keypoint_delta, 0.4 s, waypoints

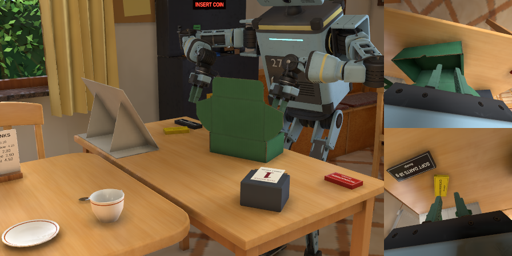R 2 389 1957, -30 93 -20, 54 0 -84, 30. L 327 393 1652, -31 93 -18, 54 1 -84, 30. Base. Camera 541, 0 26 97, 100 1 0

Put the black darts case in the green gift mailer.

R496504507492504547513499468 L510499491502500499502500499
